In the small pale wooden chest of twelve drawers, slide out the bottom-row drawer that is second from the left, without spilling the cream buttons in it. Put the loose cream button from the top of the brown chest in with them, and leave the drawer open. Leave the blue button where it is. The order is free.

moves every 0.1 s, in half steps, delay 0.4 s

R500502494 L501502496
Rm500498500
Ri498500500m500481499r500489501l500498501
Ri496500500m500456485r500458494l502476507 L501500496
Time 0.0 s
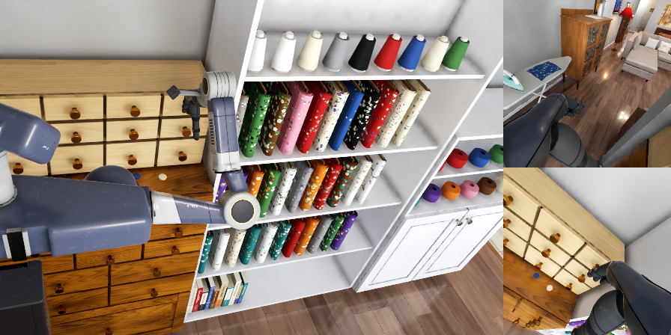C543 R503709509501600500468500595096t515488623i521606624m504606625r487607622l472604602e540714434 L301699444534573559591491459096t515512623i521394624m504394625r487393622l472396602e298727360

Ri495500500m502445462r502437467l506446496
Rm502459456r503449447l507439468
Ri498500500m502482469r502476456l505461455
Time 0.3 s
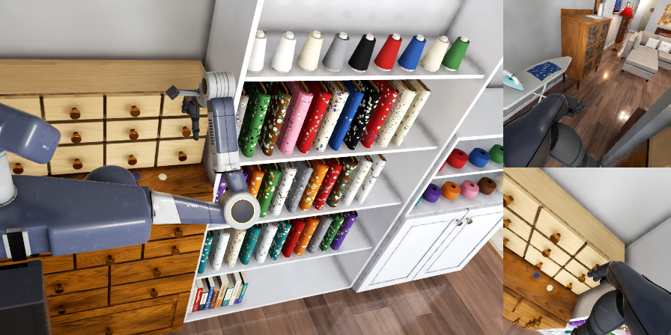C543 R503709509501600500468500595096t515488623i521606624m504606625r487607622l472604602e540714434 L301699444534573559591491459096t515512623i521394624m504394625r487393622l472396602e298727360

Rl501489465
Rm500499494r500500496l500501484
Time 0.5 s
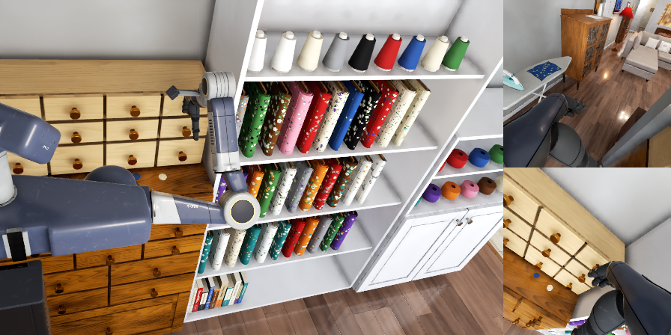C543 R503709509501600500468500595092t515488623i519606624m504584623r487590622l472598605e540714434 L301699444534573559591491459096t515512623i521394624m504394625r487393622l472396602e298727360

Rt500501500i500499500m500500495r500501496
R492508497503496497500t500509501i500491501r500501496l501500497
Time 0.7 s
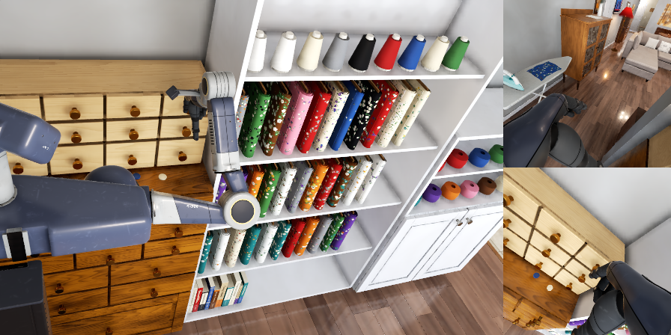C543 R503709509501600500468500595073t515488623i516605624m505548591r489543591l477550598e540714434 L301699444534573559591491459096t515512623i521394624m504394625r487393622l472396602e298727360

R477520497507488496500t500513501i500489501
R460534497510478493500t500514499i499485495
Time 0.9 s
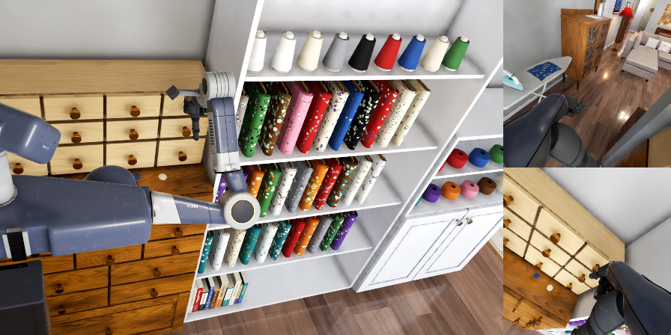C543 R503709509501600500468500595072t515488623i516605624m506544579r490539571l479538566e540714434 L301699444534573559591491459096t515512623i521394624m504394625r487393622l472396602e298727360

R446544497513472490500t500512493i500486489
R439552496514468489500t500513486i501486483
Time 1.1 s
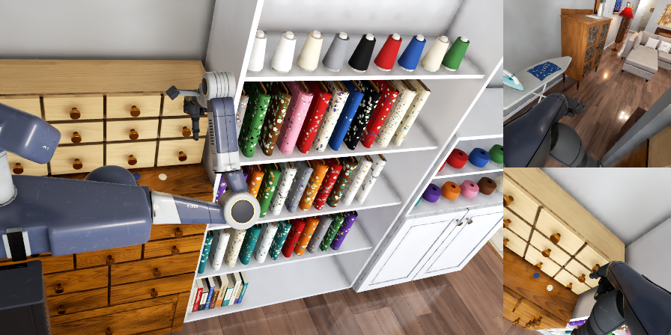C543 R503709509501600500468500595071t515488623i516605624m506544576r490539569l478539562e540714434 L301699444534573559591491459096t515512623i521394624m504394625r487393622l472396602e298727360

R439552493517468489500t501511485i501491488e489536531
R438550492517468489500t500505491i500496493
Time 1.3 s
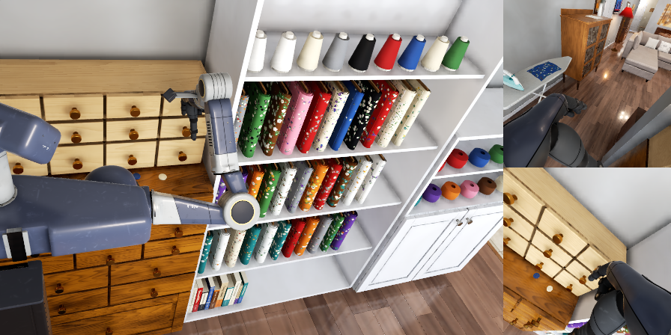C543 R500711509503600502464499593059t515496624i516597625m506544574r490540567l479539560e540716435 L301699444534573559591491459096t515512623i521394624m504394625r487393622l472396602e298727360

R438550489516468490500i499501500
R439552490516468490500t500505498i500497499m500500499r500500499l500500499
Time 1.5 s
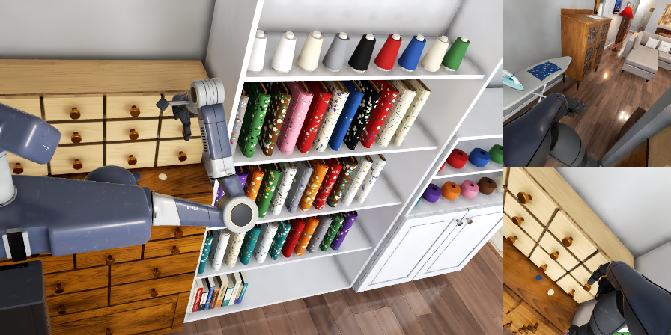C543 R495716510507599507454497589045t515505622i515586620m506544574r490540566l479539560e540720436 L301699444534573559591491459096t515512623i521394624m504394625r487393622l472396602e298727360

R439552490517468489500t500503498i500499500m501500500r500501500
R439550490517466489500t500503500i501496499m500500499r500500499e480530537
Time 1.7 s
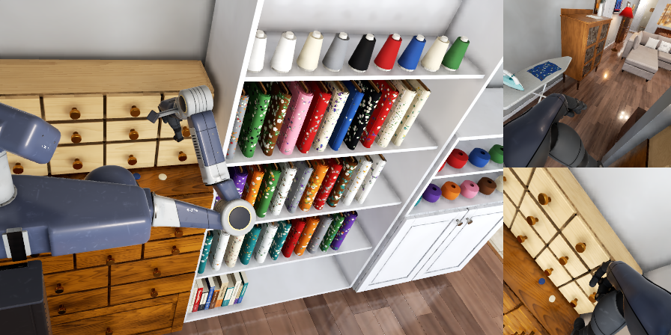C543 R488722510510598514444494582033t516513612i516578609m506544574r490540566l479539560e539725437 L301699444534573559591491459096t515512623i521394624m504394625r487393622l472396602e298727360

R439550490517466489500t500500499i500501500m500500501r500500501e480526537
R441550489514468489500
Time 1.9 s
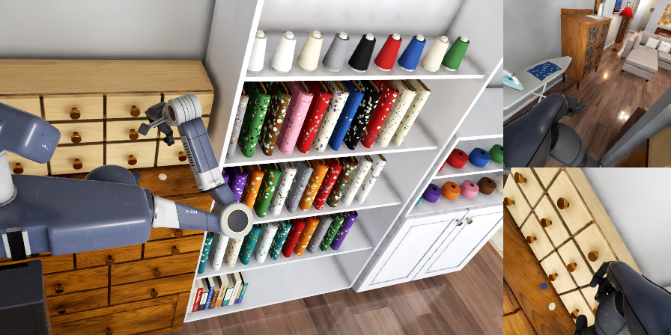C543 R481727510513597521434492574031t516515609i516578608m506544574r490540566l479539560e538730438 L301699444534573559591491459096t515512623i521394624m504394625r487393622l472396602e298727360

R441550489514468489500t500499499
R442552490517468489500
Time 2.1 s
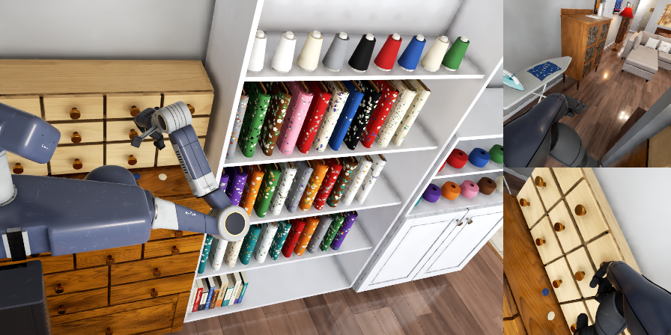C543 R474733510514595529425491565027t516518607i516576608m506544574r490540566l479539559e536735439 L301699444534573559591491459096t515512623i521394624m504394625r487393622l472396602e298727360

R441552492517468489500
R442552493516468490500r500500499
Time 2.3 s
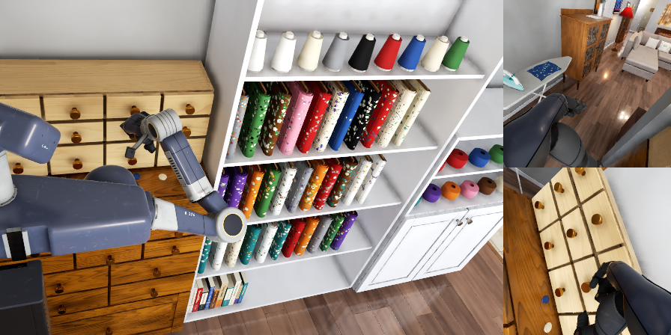C543 R467738510515592537417492554026t516518608i516575607m506544574r490540566l479539559e535738440 L301699444534573559591491459096t515512623i521394624m504394625r487393622l472396602e298727360

R443552495516466490500
R443552495517466489500e473518538
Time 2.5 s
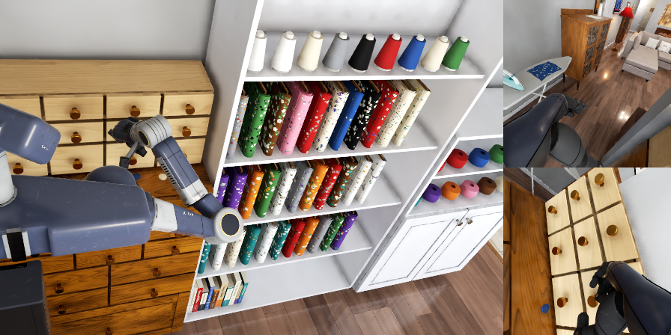C543 R460743509514589543410494544028t516518607i516577608m506544575r490540567l479539559e533742442 L301699444534573559591491459096t515512623i521394624m504394625r487393622l472396602e298727360

R442554496516468487500
R445554499516468487500
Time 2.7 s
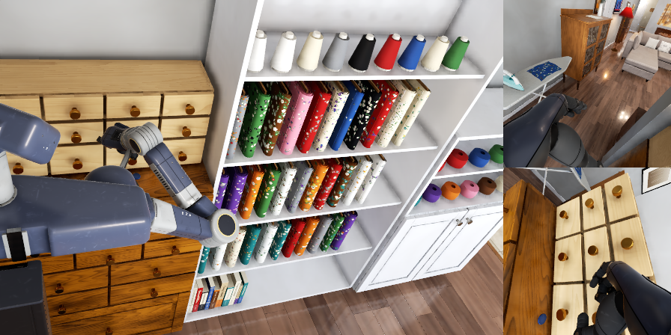C543 R453749509513585550405496532028t516517607i516577608m506544575r490540567l479539559e531746443 L301699444534573559591491459096t515512623i521394624m504394625r487393622l472396602e298727360

R446554503516468490500
R449556509516468490500
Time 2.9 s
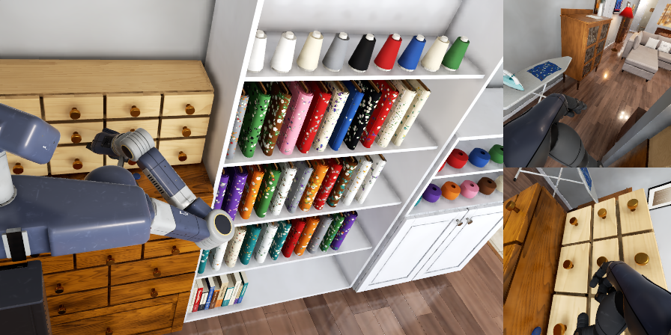C543 R446755509510582557402498520028t516517607i516577608m506544575r490540566l479539559e529750444 L301699444534573559591491459096t515512623i521394624m504394625r487393622l472396602e298727360

R449556514517468489500
R456552519514470489500
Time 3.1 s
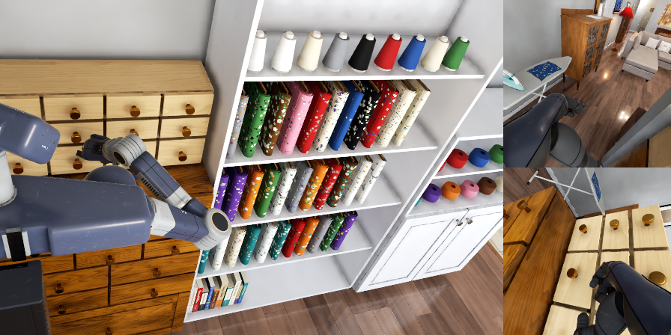C543 R439760510507578562400503507028t516517607i516577608m506544575r490540566l479539559e527751446 L301699444534573559591491459096t515512623i521394624m504394625r487393622l472396602e298727360

R468546521513474490500
R480534523510480493500
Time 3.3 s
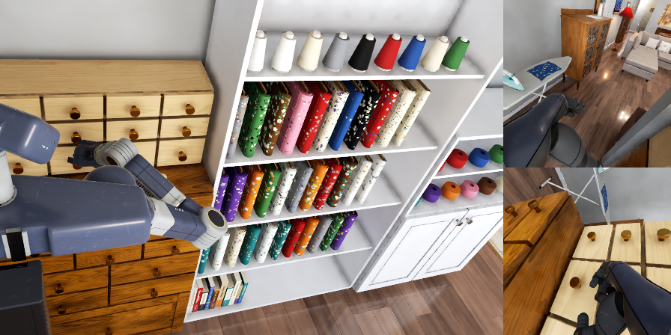C543 R433766511502574567400507495028t516517607i516577608m506544575r490540566l479539559e525753448 L301699444534573559591491459096t515512623i521394624m504394625r487393622l472396602e298727360

R490522518507486496500
R497512508504492499500
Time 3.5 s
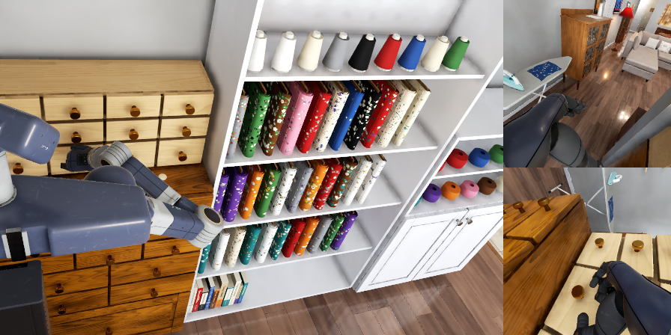C543 R427772513497570572402512484028t516517607i516577608m506544575r490540566l479539559e522755451 L301699444534573559591491459096t515512623i521394624m504394625r487393622l472396602e298727360

hold
R503502497
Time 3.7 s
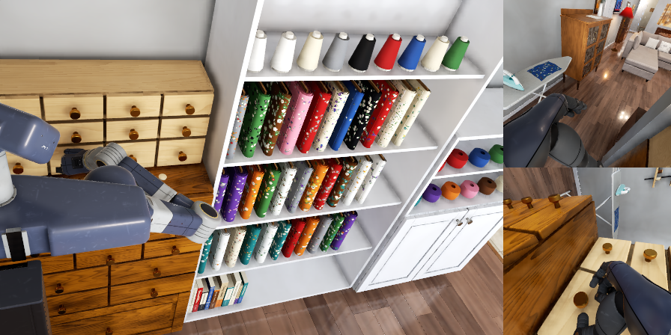C543 R422776516493567574405518475028t516517607i516577608m506544575r490540566l479539559e521755454 L301699444534573559591491459096t515512623i521394624m504394625r487393622l472396602e298727360

hold
hold
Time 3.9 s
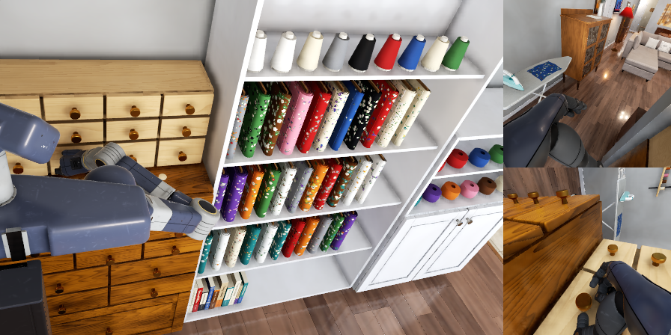C543 R421779518490565576407520470028t516517607i516577608m506544575r490540566l479539559e520754456 L301699444534573559591491459096t515512623i521394624m504394625r487393622l472396602e298727360

hold
R504502496
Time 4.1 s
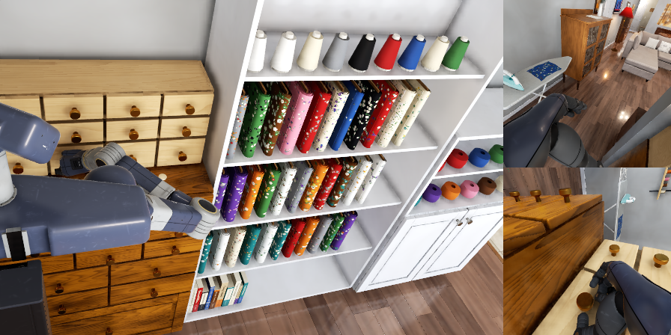C543 R421779519489564576407521469028t516517607i516577608m506544575r490540566l479539559e520754456 L301699444534573559591491459096t515512623i521394624m504394625r487393622l472396602e298727360

R506504491
hold
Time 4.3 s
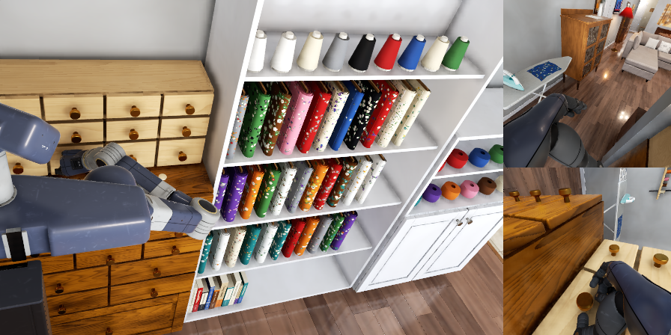C543 R421779519489564576407521469028t516517607i516577608m506544575r490540566l479539559e520754456 L301699444534573559591491459096t515512623i521394624m504394625r487393622l472396602e298727360

hold
hold
hold
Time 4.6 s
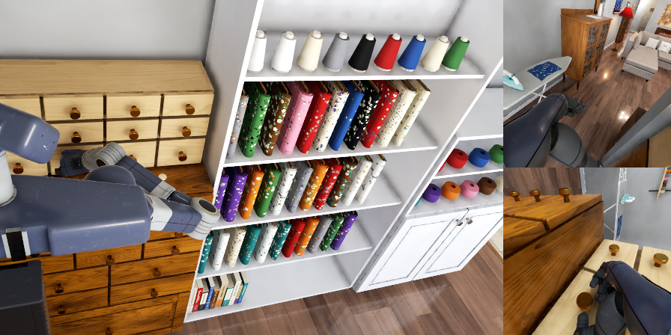C543 R421779519489564576407520469028t516517607i516577608m506544575r490540566l479539559e520754456 L301699444534573559591491459096t515512623i521394624m504394625r487393622l472396602e298727360

R499510510499498499500t501507500i501493500
R494516520499496499500t501512500i501488500
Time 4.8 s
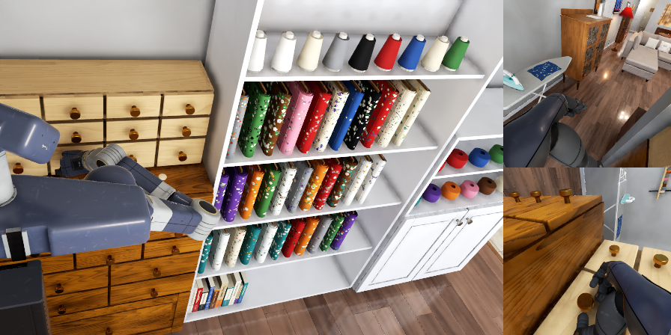C543 R421779518489564576407520469028t516517607i516577608m506544575r490540566l479539559e520754456 L301699444534573559591491459096t515512623i521394624m504394625r487393622l472396602e298727360

R496512516i501488500
Rt501507500i500495500
Rt499493500i500495500
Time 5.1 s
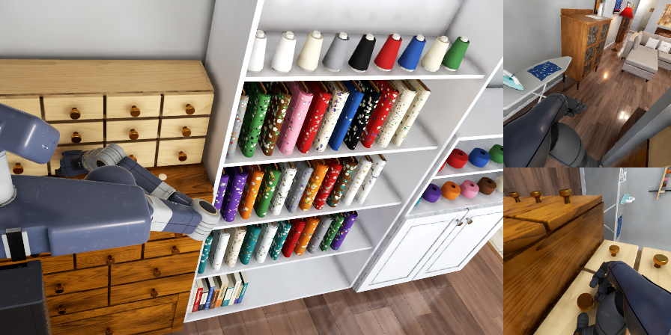C543 R421779519489564576407520469028t516517607i516577608m506544575r490540566l479539559e520754456 L301699444534573559591491459096t515512623i521394624m504394625r487393622l472396602e298727360

Rt499497499i501496498m500500499
Rt500502498i502492496m500500497r500500497l500501498
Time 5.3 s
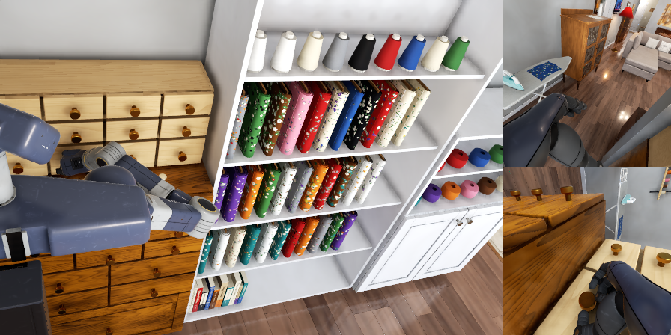C543 R420781521488565575408521468019t516523607i517571608m506544575r490540566l479539559e519753458 L301699444534573559591491459096t515512623i521394624m504394625r487393622l472396602e298727360

R506504497t501509497i502490495m500500497l501500497
R508502489m500500497r500500497l501501497
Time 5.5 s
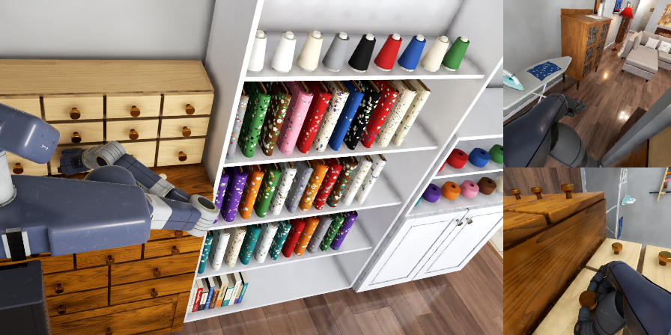C543 R420781522488565575408521467014t517526607i517566608m506544574r490540566l479539559e519753458 L301699444534573559591491459096t515512623i521394624m504394625r487393622l472396602e298727360

R511502477t501510497i502487495m500500497r500500497l501501498
R518502462t501508497i502488496m500500497r500500497l501500498
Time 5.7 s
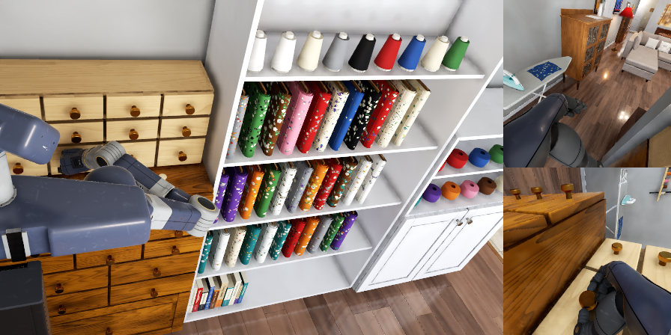C543 R420781522488565575408521467017t516522607i517565608m506544574r490540566l479539559e519753458 L301699444534573560591491459096t515512623i521394624m504394625r487393622l472396602e298727360

R522504446t500504498i501491497m500500497r500500497l500500498e507500487
R527504436t500502498i501492497m500500497r500500497l500500498e513500479
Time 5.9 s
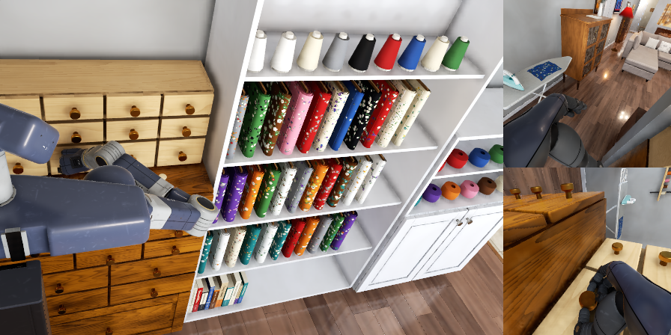C543 R419781522488565575408521467014t517525606i518564607m506544572r490540564l479539557e519753458 L301699444534573559591491459096t515512623i521394624m504394625r487393622l472396602e298727360

R528504432t500503498i501491496m500500497l500500498
R528504435t500502498i501492497m500500497r500501498l500501498
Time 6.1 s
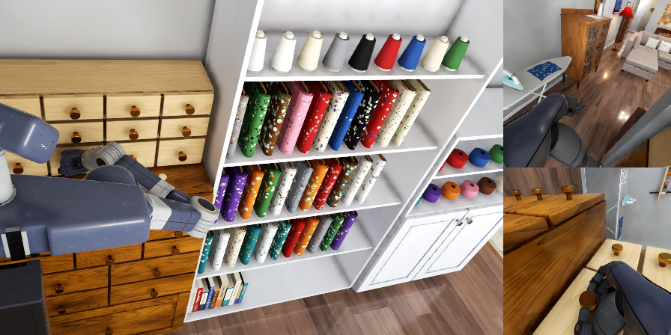C543 R420781520488565575408521468013t517526606i518564607m506544570r490540562l479540556e520754457 L301699444534573559591491459096t515512623i521394624m504394625r487393622l472396602e298727360

R524504442m500500497r500501498l500501498
R520504455m500501498
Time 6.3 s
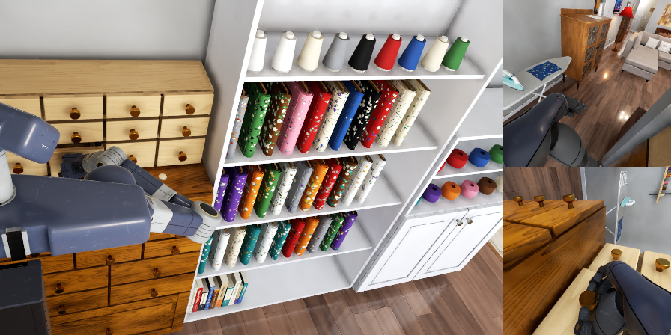C543 R422781515488565575408521467013t517526607i518564608m506544568r490540560l479540554e522754452 L301699444534573559591491459096t515512623i521394624m504394625r487393622l472396602e298727360

R515504467r500501499l500501499
R511504480
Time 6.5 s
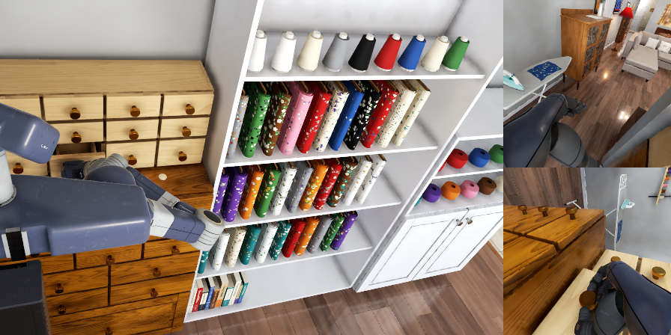C543 R424781510488565575408521467013t517526607i518564608m506544567r490540559l479540553e525755446 L301699444534573559591491459096t515512623i521394624m504394625r487393622l472396602e298727360

R508504486
Rr499501499
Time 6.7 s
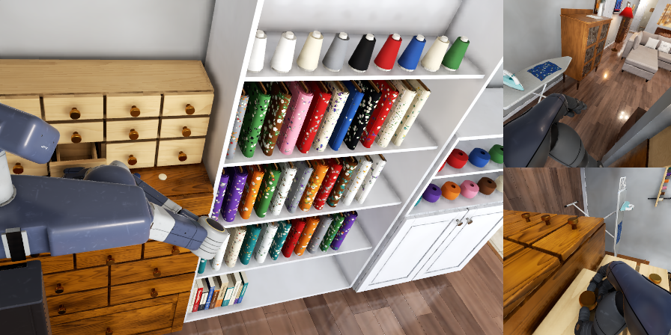C543 R426781502488565575408521468013t517526607i518564608m506544564r490540558l478541552e527755440 L301699444534573559591491459096t515512623i521394624m504394625r487393622l472396602e298727360

hold
Rt500504498i502491496r500502499
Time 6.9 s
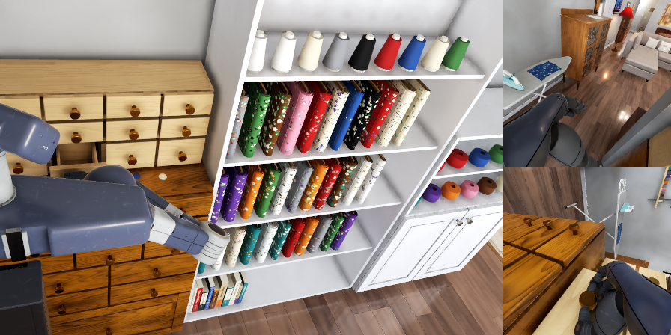C543 R428781498488565575408521467014t517526607i518564608m506545563r490541557l478541551e528755437 L301699444534573559591491459096t515512623i521394624m504394625r487393622l472396602e298727360

Rt500505497i502490495
Rt500504498i501492496r500501500
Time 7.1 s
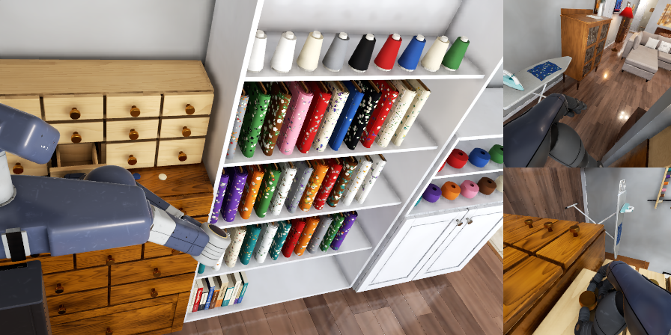C543 R428781497488565575408521467014t517526607i518564608m506545563r490541557l478542551e528755436 L301699444534573559591491459096t515512623i521394624m504394625r487393622l472396602e298727360

Rt500501499i500497499r500499500
Rt500499500i500501500
Rt500497500i500502500
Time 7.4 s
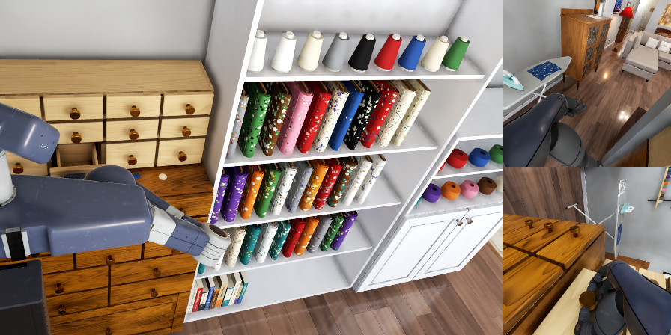C543 R428781497488565575408521467013t517526607i518564608m506545563r490543556l478542551e528755436 L301699444534573559591491459096t515512623i521394624m504394625r487393622l472396602e298727360

Rt500496501i500503500
Rt499495501i499504500
Rt500495499i499508499m500499505r500500503l500498504
Rt500498498i499506499m500498507r500499503l500499503
Rm500498508r500498507l501498506
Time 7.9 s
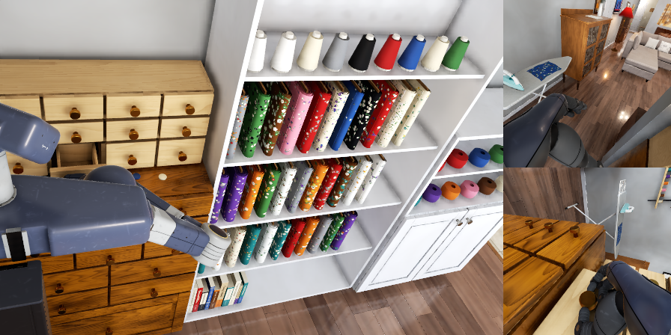C543 R428781497488565575408521467016t516525607i517566609m506545563r490542556l478542551e528755436 L301699444534573559591491459096t515512623i521394624m504394625r487393622l472396602e298727360

Rt500501500m500500506r500499505l500500503
R506504494t500501500l500500503
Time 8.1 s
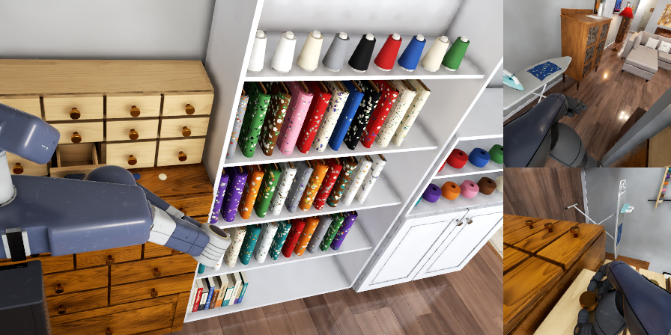C543 R428781497488565575408521467020t516522608i517568609m506545563r490542556l478542551e528755436 L301699444534573559591491459096t515512623i521394624m504394625r487393622l472396602e298727360

R510500484m500501502r500500502l500500502
R514494472r500500502
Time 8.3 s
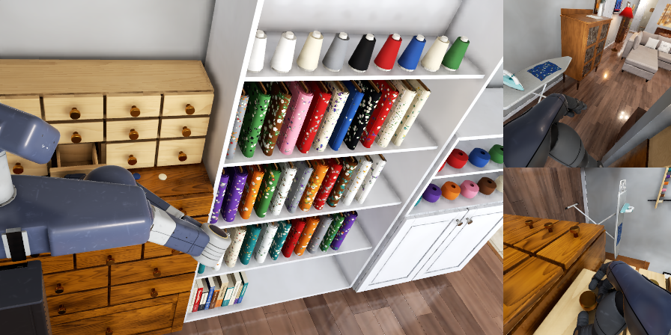C543 R428781497488565575408521467024t516519607i516573608m506544567r490542558l478540554e528755436 L301699444534573559591491459096t515512623i521394624m504394625r487393622l472396602e298727360

R525488460500502500500m500500501r500500502
R537482457496504501500r500500502l501500501
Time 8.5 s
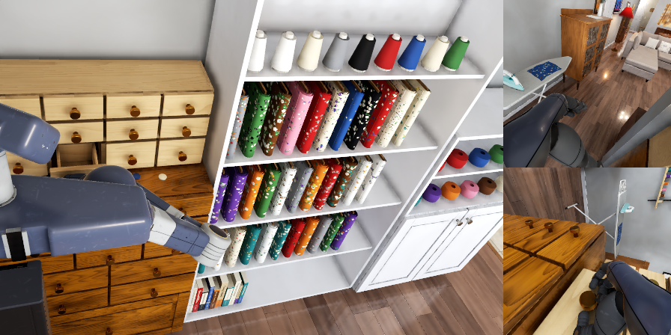C543 R428781497488565575408521467024t516520606i516574608m506543572r490540562l478540557e528755436 L301699444534573559591491459096t515512623i521394624m504394625r487393622l472396602e298727360

R551480477487510504500
R564480501480518506500
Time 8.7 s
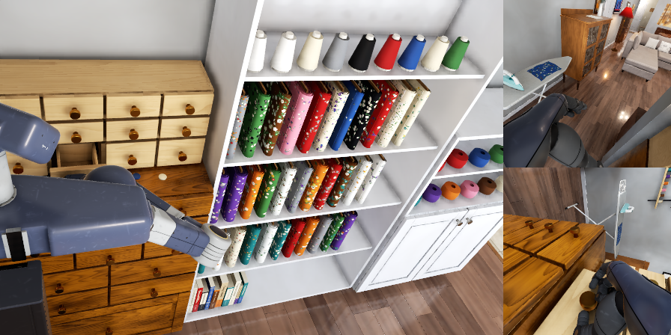C543 R429781496488565575408521467024t516520606i516574608m506543573r490540563l478540558e529754434 L301699444534573559591491459096t515512623i521394624m504394625r487393622l472396602e298727360

R569486521475522509500l500499501e514470506
R572492532472524509500e509480514
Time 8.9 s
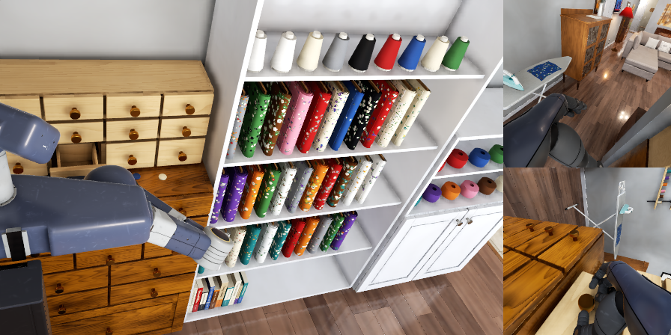C543 R431779492488565575408521468023t516520606i516574608m506544574r490540565l478540558e531753430 L301699444534573559591491459096t515512623i521394624m504394625r487393622l472396602e298727360

R571496539472524509500
R569498544473524510500
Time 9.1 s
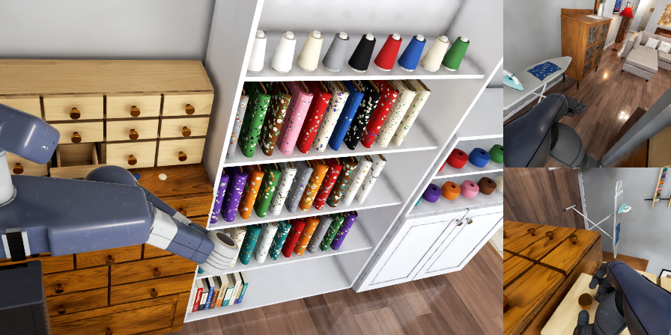C543 R435777489490568573406518470023t516520606i516574608m506543574r490540566l479540559e534748424 L301699444534573559591491459096t515512623i521394624m504394625r487393622l472396602e298727360

R571502545476522510500
R572508549479518507500
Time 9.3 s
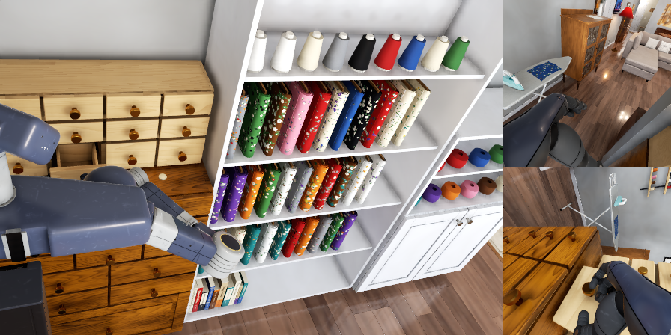C543 R443775491494574567404512477023t516520606i516574608m506543574r490540566l479539559e536744420 L301699444534573560591491459096t515512623i521394624m504394625r487393622l472396602e298727360

R578516558487512504500
R581522566e499498558
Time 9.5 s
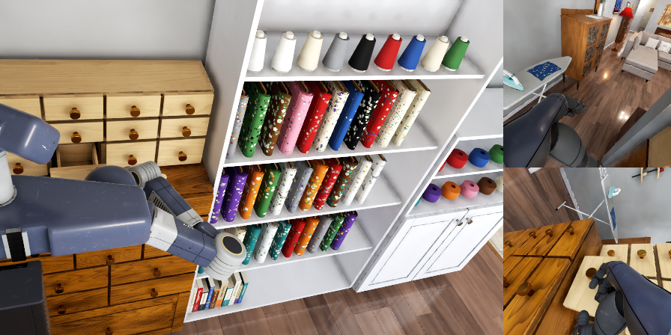C543 R450774495497581559401507485023t516520606i516574608m506543574r490540566l479539560e536742418 L301699444534573559591491459096t515512623i521394624m504394625r487393622l472396602e298727360

R578528572e496500566
R572534575e492506576
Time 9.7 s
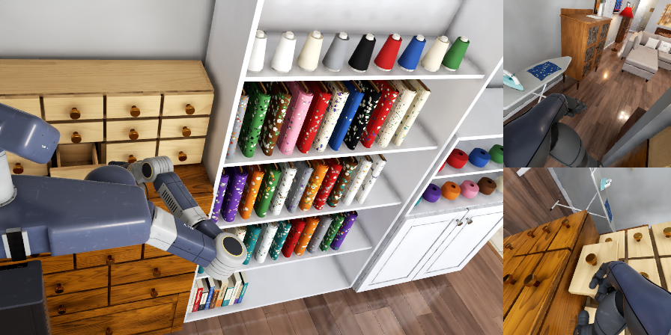C543 R458774500498586552400502493023t516520606i516574608m506543574r490540566l479539560e537741418 L301699444534573559591491459096t515512623i521394624m504394625r487393622l472396602e298727360

R563544576e486510585
R553550578e482510589
